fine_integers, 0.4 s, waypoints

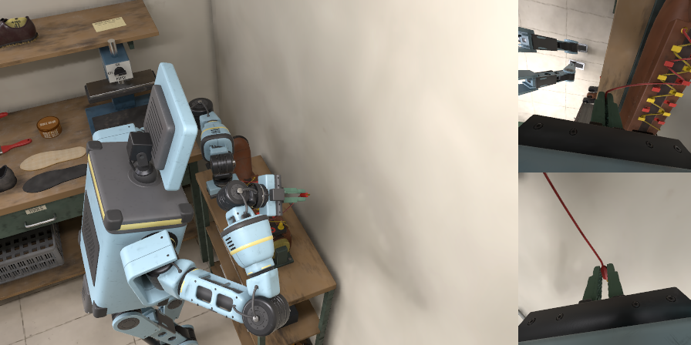R 448 -268 562, 94 -5 -35, 27 75 61, 11. L 324 63 216, 0 0 -100, 100 -1 0, 2. Base. Camera -12 -1066 1617, 27 64 -73, 92 -38 0
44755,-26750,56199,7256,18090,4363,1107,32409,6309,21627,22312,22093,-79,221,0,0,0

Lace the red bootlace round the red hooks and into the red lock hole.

44770,-25954,51949,8045,18792,4313,0,30908,7447,13980,22284,22086,-16,27,-11,24,1
